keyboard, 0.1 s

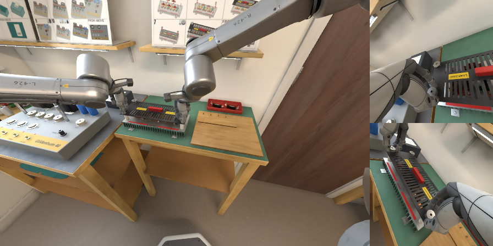R -13 324 407, -1 100 -1, -31 1 95, 18, tips 16 34 134, 26 67 135, 6 69 136, -11 45 64. L -280 325 471, -1 100 -1, 32 0 -95, 17, tips 16 -34 134, 26 -67 136, 6 -68 135, -11 -44 64. Base. Head -5 41. Camera 421, 0 65 76, 100 0 0

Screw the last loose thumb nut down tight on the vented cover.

R> e12 x15 ring 0 0 -1 L> e11 x15 ring 0 0 -1
